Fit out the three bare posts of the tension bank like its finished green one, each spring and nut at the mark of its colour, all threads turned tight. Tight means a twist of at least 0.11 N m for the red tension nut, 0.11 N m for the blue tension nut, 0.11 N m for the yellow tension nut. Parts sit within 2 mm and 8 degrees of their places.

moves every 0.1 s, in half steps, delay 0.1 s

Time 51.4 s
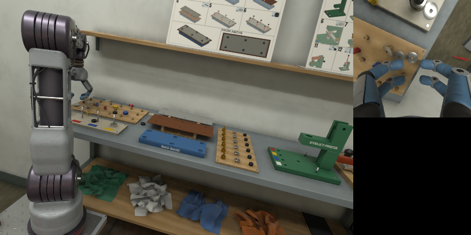C521 R395587487500600500403500477029t518477631i518522630m482522630r482478630e419514396

R500512500
R499524497
R499528497
R499528497
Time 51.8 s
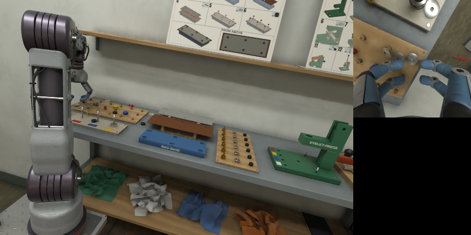C521 R395590487500600500403500477029t518477631i518522630m482522630r482478630e419514396

R500520500
R500514500
hold
hold
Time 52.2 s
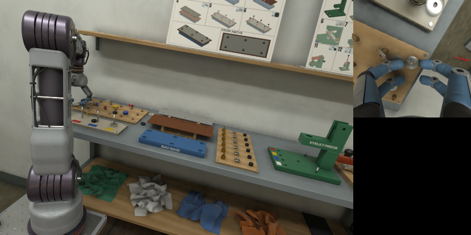C521 R395594487500600500403500477029t518477631i518522630m482522630r482478630e419514397

R500500500
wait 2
Rt500505499i500497500m500497500r500503500
R500502500t500506499i500495500m500496500r500505500
Rt500505500m500495500
Rt500503500i500496500m500496500r500504500
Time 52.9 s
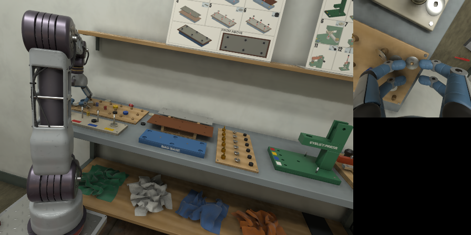C521 R395594487500600500403500477022t518482630i518520630m482520630r482481630e419514397

Rt500499499i500498499m500498499r500501499
Rt500501498i500496497m500497498r500503498
hold
R500500500t500504499i500495498m500497499r500504499
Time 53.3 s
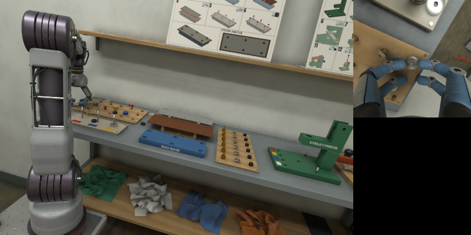C521 R395594487500600500403500477021t518481629i518518629m482516629r482484629e419514397

R500494500
R500486500m500498500
R500478500t500504499i500494499m500498500
R505468497500502500500r500501500
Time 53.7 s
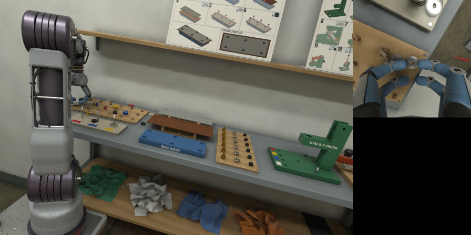C521 R395592487500600500403500477020t518482630i518518630m482514628r482487628e419514397

R519452487500506500500
R538438474500512500500
R563446455500522500500
R583464443500530500500t500503499i500495498m500501501r500499501
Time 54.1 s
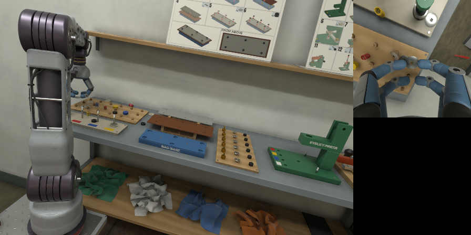C521 R402581482500600500401500485020t518482631i518518631m482512628r482488628e421513389

R597484434498534499500i500496498
R600494431498534499500t500502499m500502501r500498501
R602500430499536497500i500497499
R600500429501536498500t500501499i500498499m500502501r500498501
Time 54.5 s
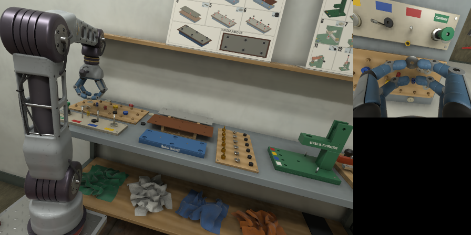C521 R422579468499600500400499509020t518482631i518518631m482514629r482486629e422514374

R600500431499536497500m500502501r500498501
R600500431499534497500
R597502434499534497500t500502499i500497499
R589506440499530497500t500503499i500496498m500499499r500501499
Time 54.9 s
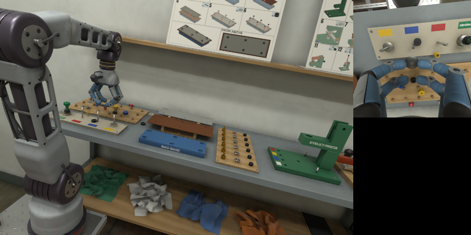C521 R440579456499600500405499530020t518482631i518518631m482515630r482485630e418515365

R567512454498524499500i500495498m500498499r500502499
R545516470498516499500t500505498i500494497m500496498r500504498
R523512486
hold
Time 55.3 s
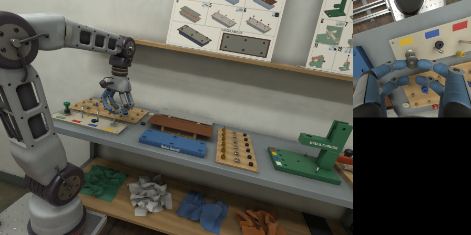C521 R453581447499600500411499545019t518482631i518518631m482513628r482488628e411516363

Rt500504498
R499500502501500498500i500495498m500501501r500499501
Rt500503498m500502501r500498501
Rt500502499i500496499
